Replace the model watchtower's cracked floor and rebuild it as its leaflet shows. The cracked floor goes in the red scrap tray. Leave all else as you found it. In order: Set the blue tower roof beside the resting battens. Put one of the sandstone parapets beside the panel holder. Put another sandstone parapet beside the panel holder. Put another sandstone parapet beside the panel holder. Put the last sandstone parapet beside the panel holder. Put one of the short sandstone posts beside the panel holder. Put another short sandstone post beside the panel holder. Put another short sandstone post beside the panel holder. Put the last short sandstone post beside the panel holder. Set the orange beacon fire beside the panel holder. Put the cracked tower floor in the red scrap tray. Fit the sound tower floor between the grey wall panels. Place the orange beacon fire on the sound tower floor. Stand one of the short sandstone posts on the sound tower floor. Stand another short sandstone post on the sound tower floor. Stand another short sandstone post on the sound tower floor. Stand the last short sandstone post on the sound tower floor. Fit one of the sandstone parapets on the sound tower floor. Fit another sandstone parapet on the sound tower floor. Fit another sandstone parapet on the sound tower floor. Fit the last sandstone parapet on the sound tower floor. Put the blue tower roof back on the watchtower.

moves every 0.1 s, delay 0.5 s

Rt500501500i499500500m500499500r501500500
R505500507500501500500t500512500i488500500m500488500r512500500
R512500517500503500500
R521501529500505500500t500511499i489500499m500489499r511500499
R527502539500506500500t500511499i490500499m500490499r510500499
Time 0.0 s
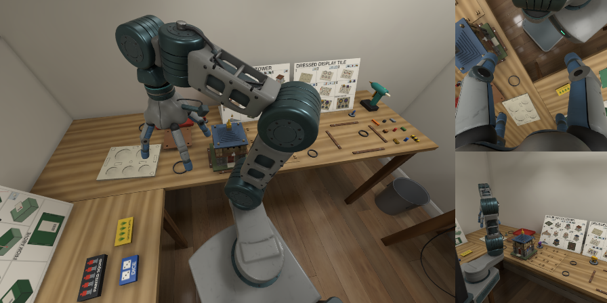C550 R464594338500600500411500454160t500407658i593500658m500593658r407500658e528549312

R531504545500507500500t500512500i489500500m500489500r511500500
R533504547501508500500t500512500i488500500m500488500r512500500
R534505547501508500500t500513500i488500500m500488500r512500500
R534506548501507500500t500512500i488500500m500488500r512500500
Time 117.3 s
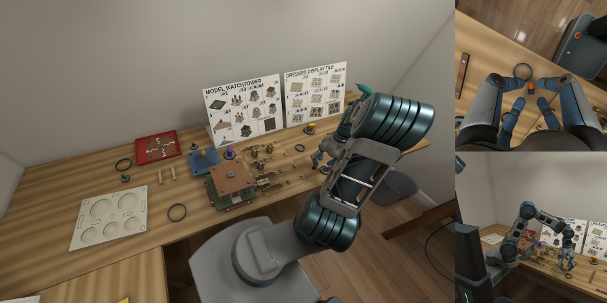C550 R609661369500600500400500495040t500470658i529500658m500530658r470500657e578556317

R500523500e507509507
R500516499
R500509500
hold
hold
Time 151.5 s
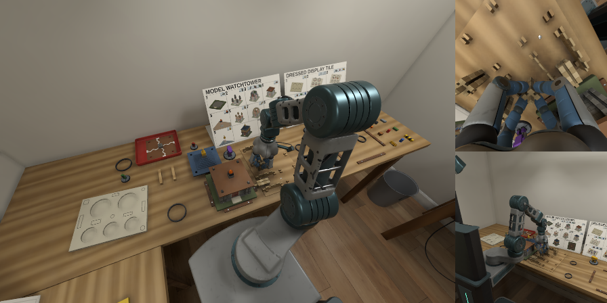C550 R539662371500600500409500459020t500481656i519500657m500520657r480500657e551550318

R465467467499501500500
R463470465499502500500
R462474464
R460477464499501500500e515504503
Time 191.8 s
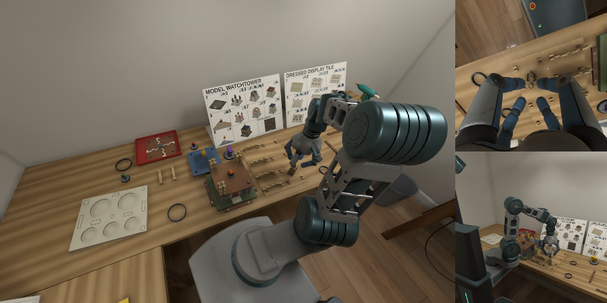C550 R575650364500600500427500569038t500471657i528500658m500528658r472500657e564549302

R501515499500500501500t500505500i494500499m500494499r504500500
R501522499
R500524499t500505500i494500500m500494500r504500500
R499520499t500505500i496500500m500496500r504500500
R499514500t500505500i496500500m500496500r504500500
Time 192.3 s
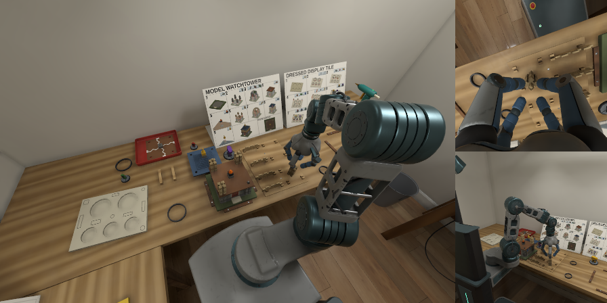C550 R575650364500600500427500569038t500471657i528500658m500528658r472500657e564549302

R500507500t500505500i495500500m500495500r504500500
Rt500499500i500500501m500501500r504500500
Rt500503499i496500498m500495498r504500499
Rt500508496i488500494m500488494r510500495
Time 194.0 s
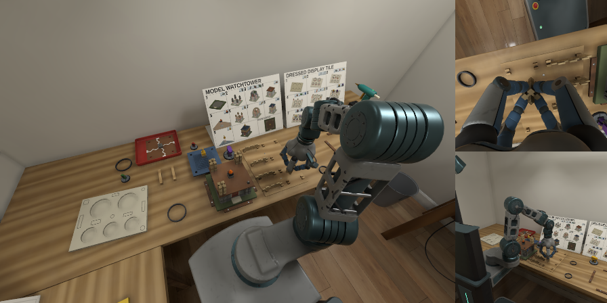C550 R569654361500600500418500558020t500481657i519500657m500520657r480500656e563549302

R466485485500481501500
R466485485499481501500
R467485485499481500500
R467486485499481500500
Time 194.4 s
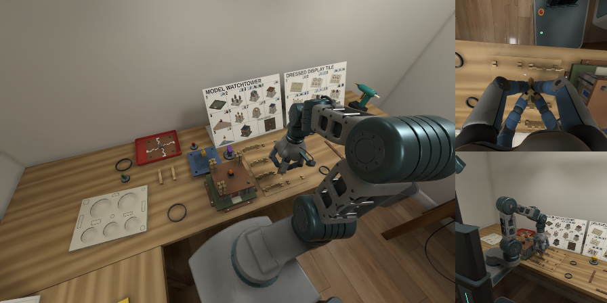C550 R556646355500600500406500533020t500481657i519500657m500520657r480500656e561548292

R466487485499481501500e508500502
R466489485499482501500e506499506
R468493486499483500500e504499508
R472497488500485500500e502500509
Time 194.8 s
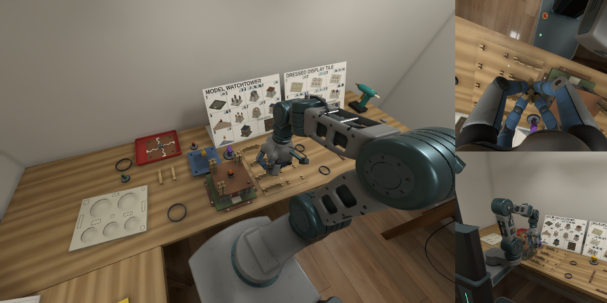C550 R542639348500600500400500505020t500481657i519500657m500520657r480500656e563549285

R482503493500490501500e500500507
R492509497499495501500
R498507499
hold
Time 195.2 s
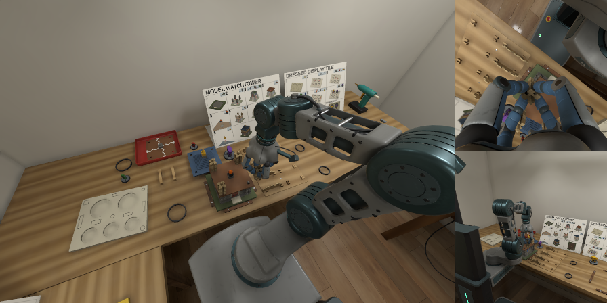C550 R527634342501600500402501478020t500481657i519500657m500520657r480500656e567549284

R500500500
hold
R500501500
R500504500
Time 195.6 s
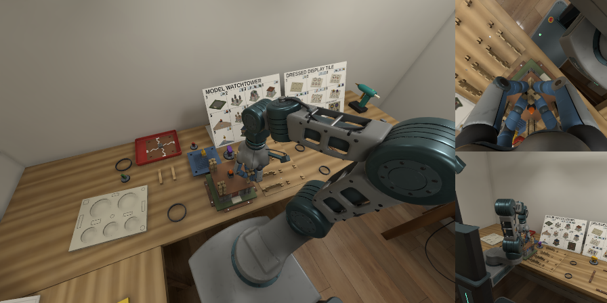C550 R521636339501600500406500466020t500481657i519500657m500519657r480500656e567549288

R501507500
R501507500
R500506500
R500507500
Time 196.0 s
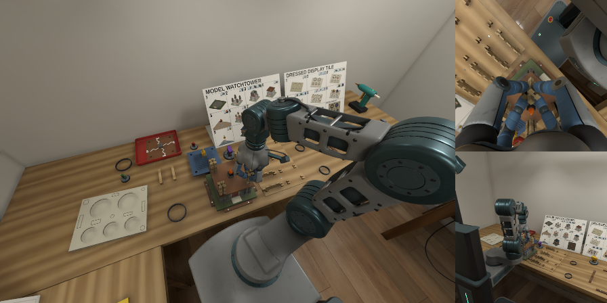C550 R521636339500600500406500466020t500481657i519500657m500519657r480500656e567549288

R500507500
R500505500
hold
hold
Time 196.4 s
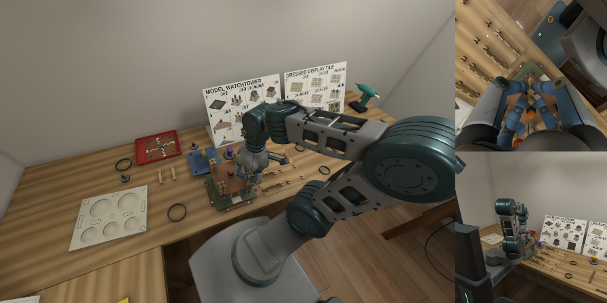C550 R521639339500600500406500466020t500481657i519500657m500519657r480500656e566549288

Rt500508496i487500494m501487494r511500495
Rt500503499i495500498m500496498r504500498
Rt500499500i501500500m500501500r499500500
Rt500497500i503500500m500503500r497500500
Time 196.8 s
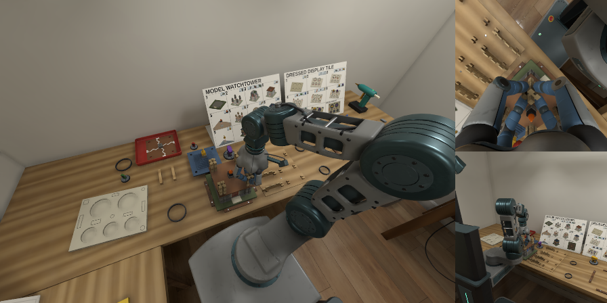C550 R521641339500600500406500466021t500480657i520500657m500520657r480500657e565549289

Rt500495500i505500500m500505500r495500500
Rt500492500i508500500m500508500r492500500
Rt500494500m500506500r495500500
Ri504500500
hold
Rr499500501
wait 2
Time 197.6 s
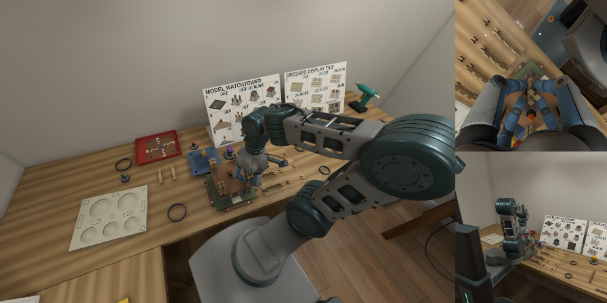C550 R521641339500600500406500466032t500475657i525500657m500525657r475500657e565549289

R500491500
R500482500t500504500i495500500m500496500r505500500
R500475500501499500500
R501473502500498500500t500504500m500496500r506500500
R504481510500494500500t500504500i497500500m500496500
R508493520500490500500t500503499i495500498m500496498r505500498
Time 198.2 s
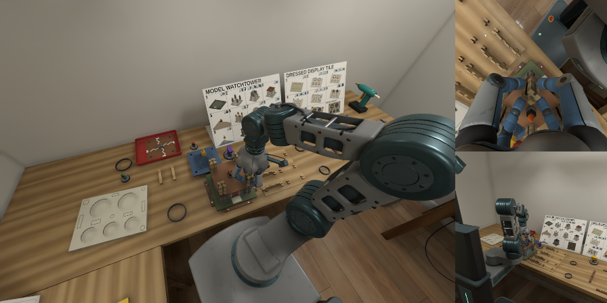C550 R521641339500600500406500466038t500471657i529500657m500529657r471500658e565549289

R513506529500486500500t500502500i498500500m500498500r501500500
R516513535500484500500t500503499i494500498m500495498r507500497
R517519537500483499500t500500501i501500501m500500501r499500501
R516522536501482499500t500503499i495500498m500496498r505500498
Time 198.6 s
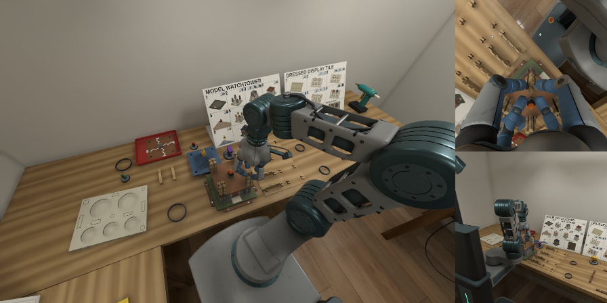C550 R521631340500600500407500464030t500476657i524500657m500525657r476500658e568550287

R515524535501482500500t500499501i503500502m500502502r497500502
R515524534501482500500i502500501r497500501
R515526534501482500500
R514528532502482500500
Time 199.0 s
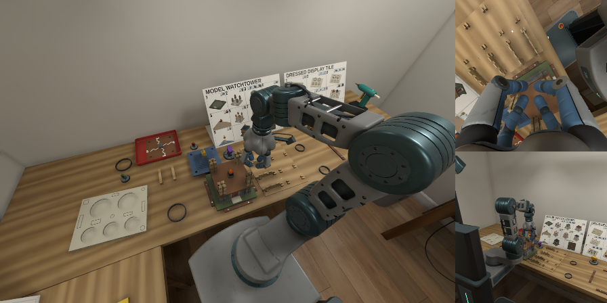C550 R527633352499600499416499445022t500479657i520500656m500521656r481500656e562548291

R513530529502482500500i501500500
R511530525501484499500
R507526516501489499500
R503519507501493500500
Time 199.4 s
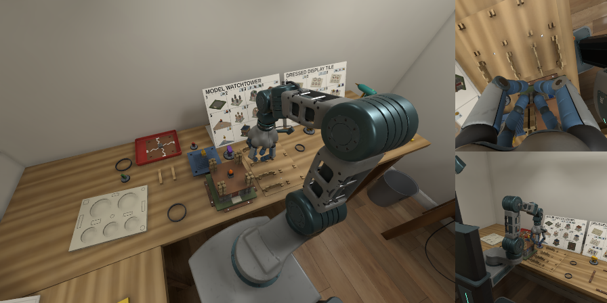C550 R534643367500600499434499425024t500479657i521500657m500522657r479500657e556548304

R501511501
hold
R499501500
hold
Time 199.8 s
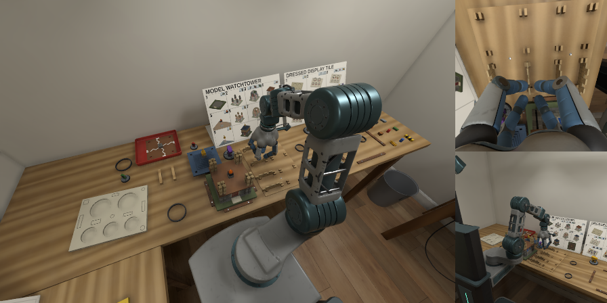C550 R539656378500600499454499411025t500478658i522500657m500522658r478500657e553551318

hold
R500511500501500500500t500505500i495500500m500494500r505500500
R499521499
R500524499t500505500m500494499r505500500
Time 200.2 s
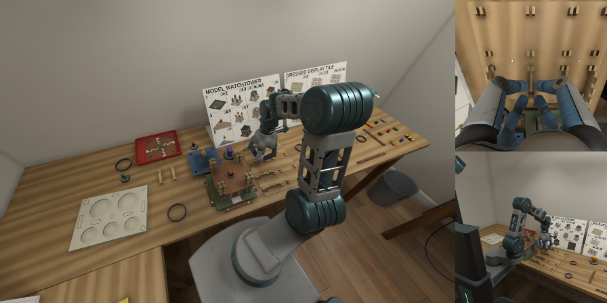C550 R539660379500600499457499409025t500478658i522500657m500522658r478500657e552553322

R500519500t500505500i495500500m500494499r505500500
R500510500t500505500i495500500m500494500r505500500
R500503500t500506500i495500500r505500500
Rt500502499i499500499m500499499r501500499
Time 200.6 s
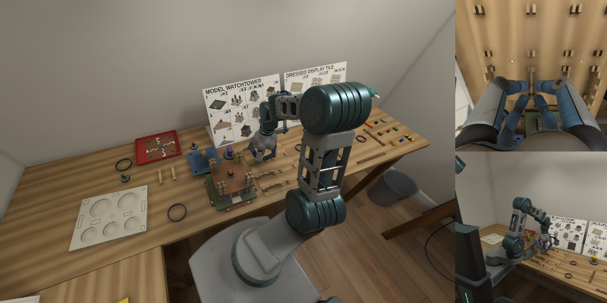C550 R539663379500600500457500410020t500481658i520500657m500520658r480500658e552553323

Rt500504497i494500497m500494496r506500497
Rt500508495i489500494m500488493r511500494
Rt500509495i487500493m500485492r514500493
R500498500
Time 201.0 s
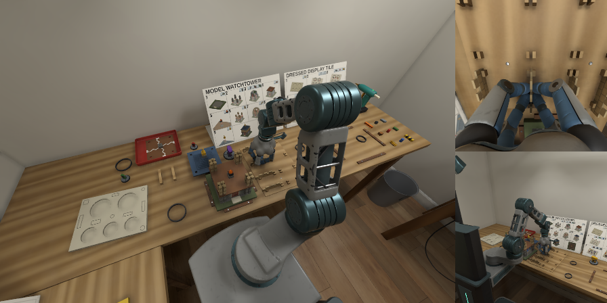C550 R539669379500600500457500410009t500486658i515500658m500514658r485500658e551555327

R500490500r512500493
R499479500m500487493
R498466499
R496456498
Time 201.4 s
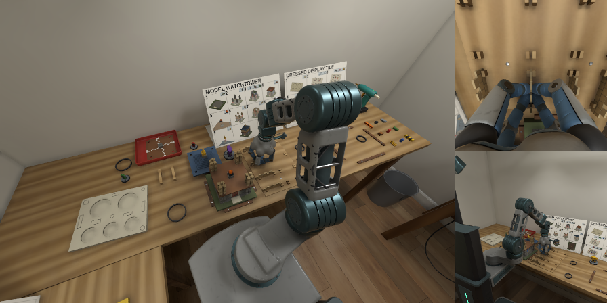C550 R539669379500600500457500410007t500487657i514500657m500513657r487500657e551555327

R490449495
R483447492
R475450489
R469455486
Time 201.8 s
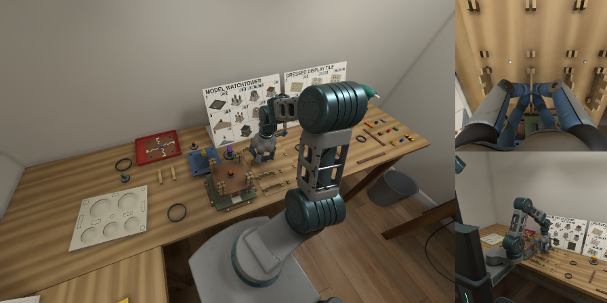C550 R539663379500600501457500410006t500488657i513500657m500513657r487500657e552554325

R463461483
R458467480
R453475479
R451484478
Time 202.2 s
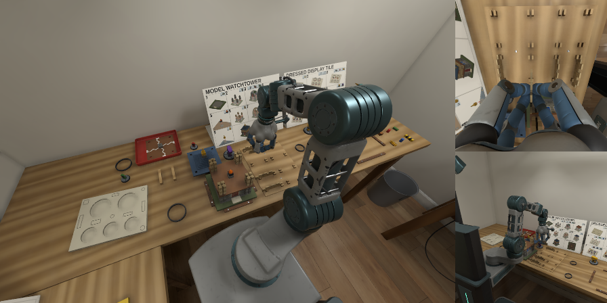C550 R534642377500600501457501410006t500488657i513500657m500513657r487500657e553549313

R453498478
R459511481
R475520488499500500500
R490522495
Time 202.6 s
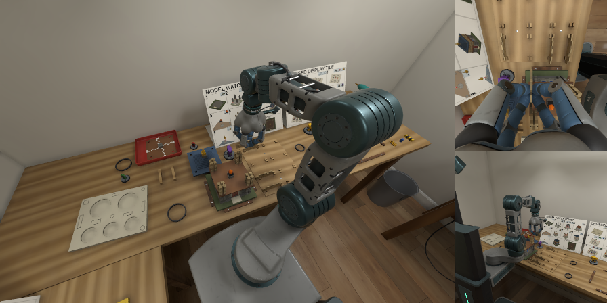C550 R518626369500600501457501410006t500488657i513500657m500513657r487500657e552548306

R498514499
R500505500
hold
hold
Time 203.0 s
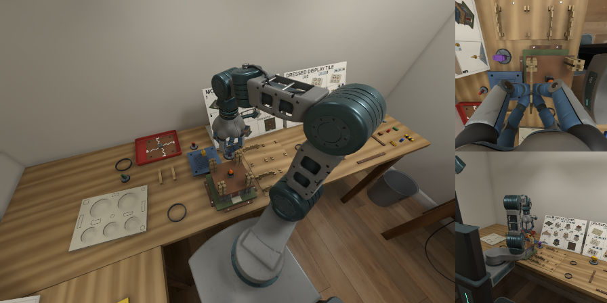C550 R500627361500600501457501410006t500488657i513500657m500513657r487500657e549548308

hold
hold
hold
R500504500500499500500
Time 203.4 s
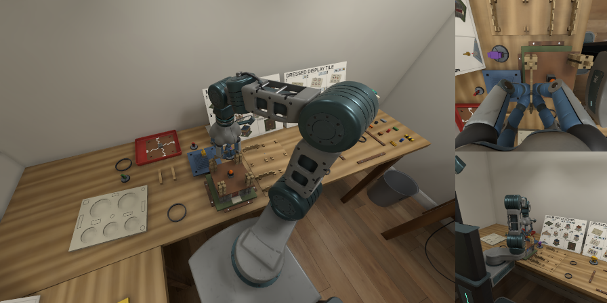C550 R499632360500600500457500410006t500488657i513500657m500513657r487500657e547548310

R499508500500498500500
R499508500
R500508500
R500512500
R500518500
R500524500m501486492r511501494
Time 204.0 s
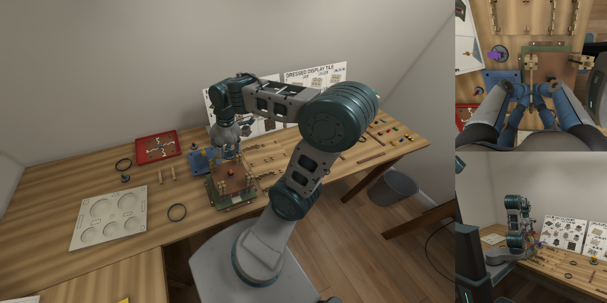C550 R499633360500600500458500409006t500488657i513500657m500513657r487500657e547548310

R500527500
R500522500
R500514500
R500506500
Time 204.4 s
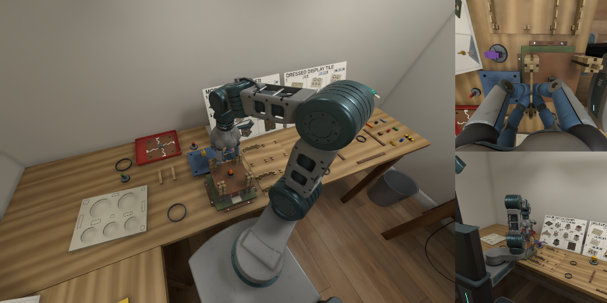C550 R498638360500600500459500409006t500488657i513500657m500513657r487500657e546548311

hold
hold
Rt500506497i491500495m501490494r508500495
Rt500502499i497500498m500497498r503500498
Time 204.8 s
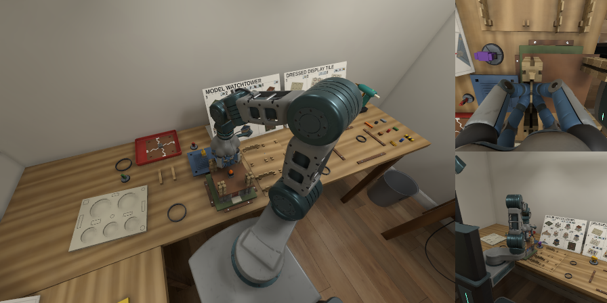C550 R498648360500600500459500409006t500488657i513500657m500513657r487500657e543548314

Rt500499500i501500500m500501500r499500500
Rt500497500i503500500m500503500r497500500
Rt500495500i505500500m500505500r495500500
Rt500491500i508500500m500508500r492500500
Ri508500500m500507500r492500500
Rt500496501i504500501m500504501r496500501
Ri501500501
Rt500501500
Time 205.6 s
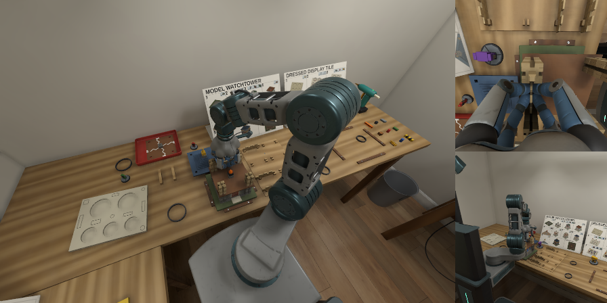C550 R498648360500600500459500409010t500486657i515500657m500514657r485500657e542548315

hold
hold
R500491500
R501480500
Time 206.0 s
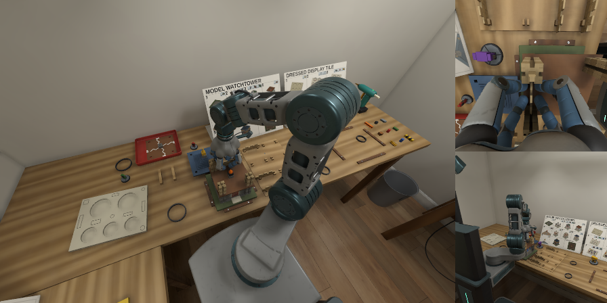C550 R498649360500600500459500409026t500478658i523500658m500522658r478500658e542548315

R503467500
R507460500
R522463500
R537473499
R547489499499501500500
R551506499
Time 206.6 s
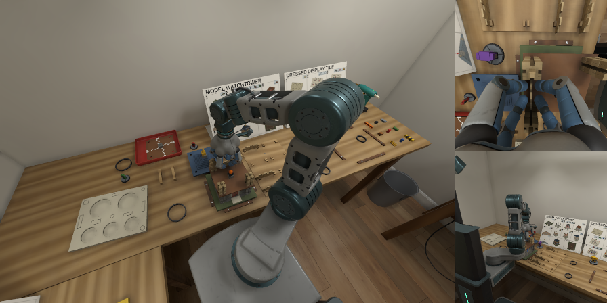C550 R499645360500600500459500409025t500478657i522500658m500522658r478500658e544548313

R550518499
R548526499
R544532500
R539537500
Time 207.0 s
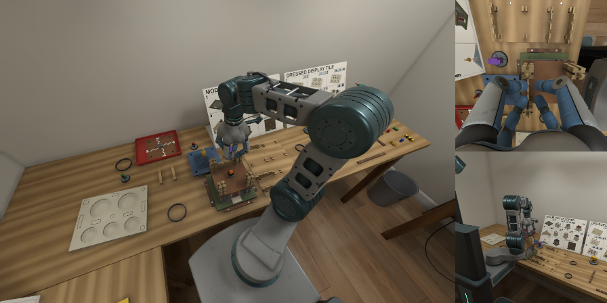C550 R507630360500600501459501409025t500478657i522500658m500522658r478500658e552548305

R532541499
R524542499
R513535500501501499500
R505525500
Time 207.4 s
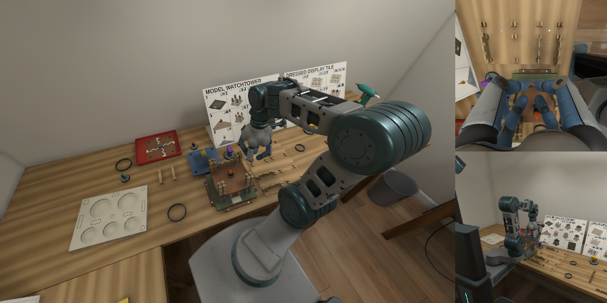C550 R528636360499600500458499409025t500478657i522500658m500522658r478500658e557548298

R501513500
R500505500e503502503
hold
hold
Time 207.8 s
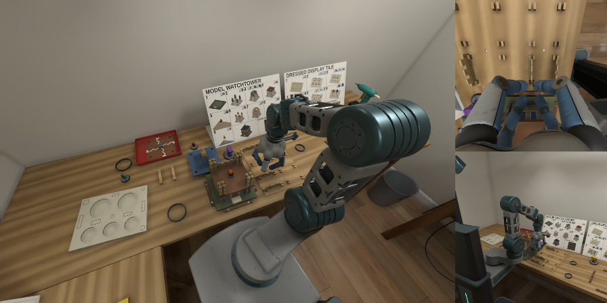C550 R542653359499600499458499409025t500478657i522500658m500522658r478500658e557548301

hold
hold
R500511500t500505500i495500500m500494500r505500500
R499521500
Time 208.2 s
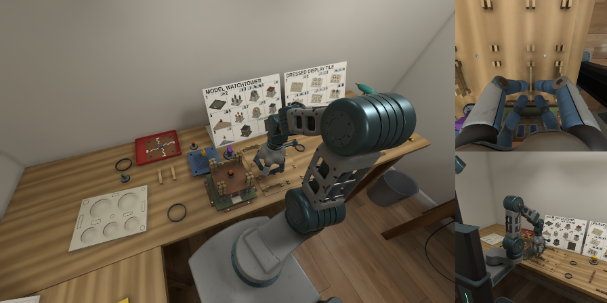C550 R544660359500600500457500409025t500478657i522500658m500522658r478500658e557549305

R499523501t500505500i494500500m500494500r506500500
R500518500t500505500i494500500m500494500r506500500
R500511500t500505500i494500500m500494500r506500500e500505507
Rt500505500i494500500m500494500r506500500
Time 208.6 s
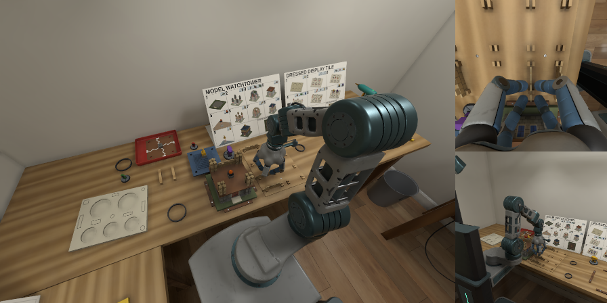C550 R544660359500600500458500409025t500478657i522500658m500522658r478500658e557549305

Rt500502499i496500498m500496498r503500498
Rt500505497i492500495m500491494r508500495
Rt500508495i487500492m500486491r512500492
Rt500508495r513500493
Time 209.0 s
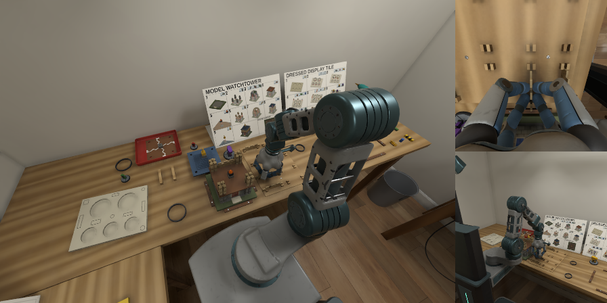C550 R543668360500600500457500409012t500484658i516500658m500516658r484500658e555550312

R500498500t500505497i491500495m500490495r508500496
R500490500
R500480500
R499467499
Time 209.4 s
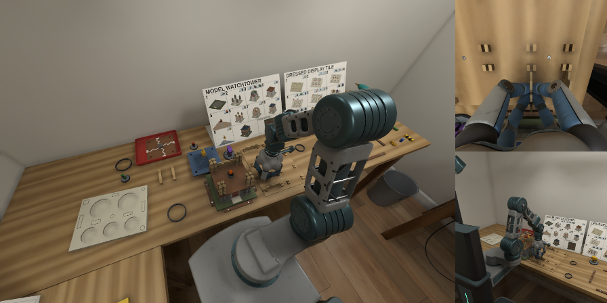C550 R543669360500600500457500409008t500487658i514500658m500514658r486500658e555551312

R496458498t500506497i490500495m500489494r509500495
R491452494t500507496i489500494m500488493r511500494
R485450490t500508496i487500493m500486492r512500493
R478452484
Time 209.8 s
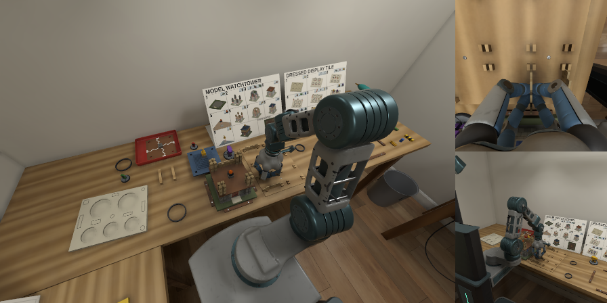C550 R543668359500600500458500409007t500487657i513500657m500513657r487500657e556550311

R472458479
R466465475
R461472473
R458480470
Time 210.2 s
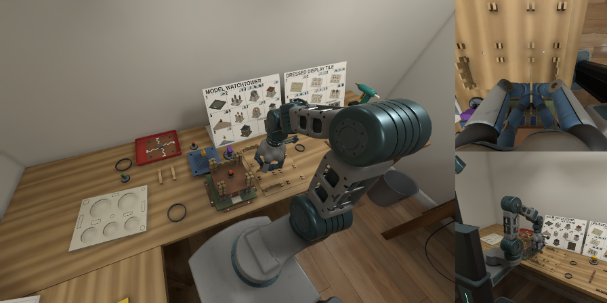C550 R542651358500600501457501409007t500487657i513500657m500513657r487500657e558548299

R457487469
R461496471e502499514
R467504477e497497514
R480511485e495498510
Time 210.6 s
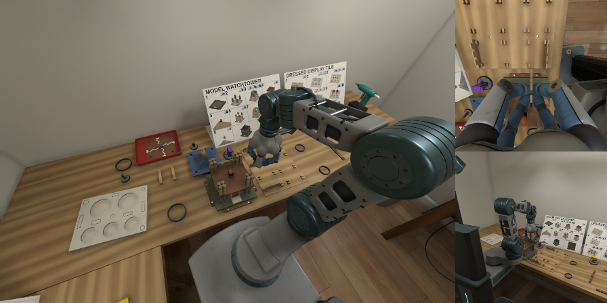C550 R531633350500600501457501410006t500487657i513500657m500513657r487500657e563549288

R491514495
R498510499
hold
R500501500t500504498i491500495m500491495r507500496
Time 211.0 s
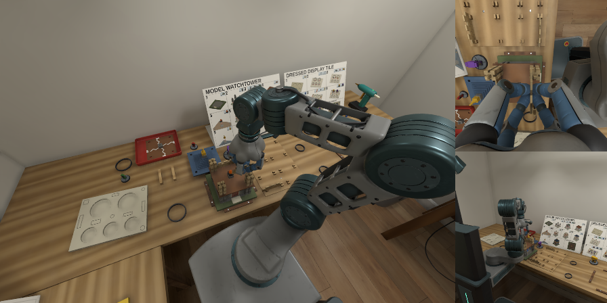C550 R514627338501600501457501410006t500487657i513500657m500513657r487500657e568550291

hold
hold
Rt500505498
hold
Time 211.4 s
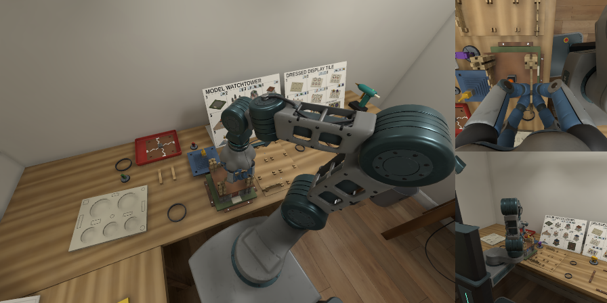C550 R508631334501600500457501409006t500487657i513500657m500513657r487500657e566549295

hold
R500504500500499501500
R501508500
R501508500500499500500
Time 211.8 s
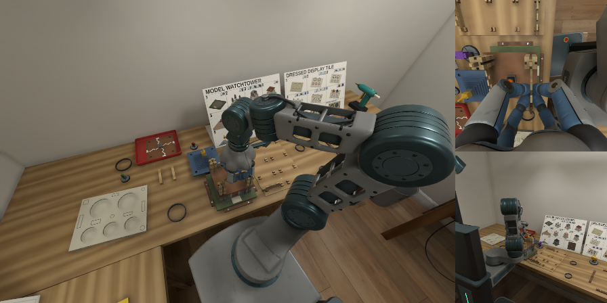C550 R508632334500600500457500409007t500487657i513500657m500513657r487500657e566549295

R500507500
R500512500
R500518500
R500524500
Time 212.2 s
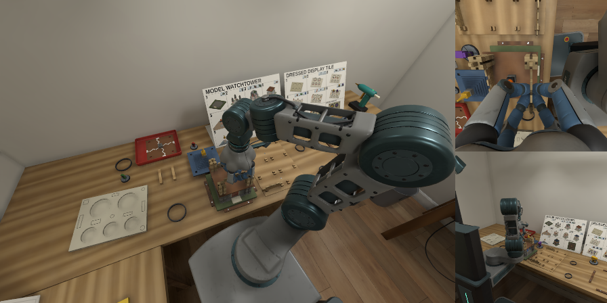C550 R508633334499600500458500409007t500487657i513500657m500513657r487500657e566549294

R500527500t500506497i490500495m500489495r509500496
R500522500t500507496i488500494m500488494r510500495
R500514500t500508496i487500493m500486493r512500494e491498502
R500506499
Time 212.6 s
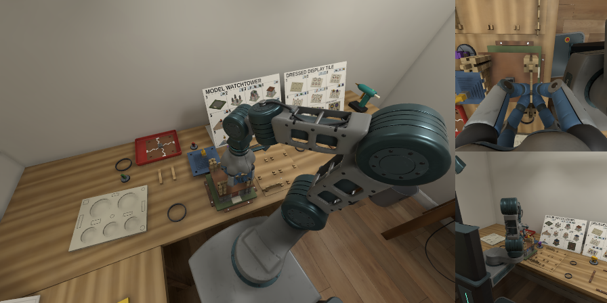C550 R508638334500600500459500409007t500487657i513500657m500513657r487500657e565549295

Rt500505498i491500495m500490495r507500497
R500500500
hold
Rt500504498i493500497m500493496r506500497
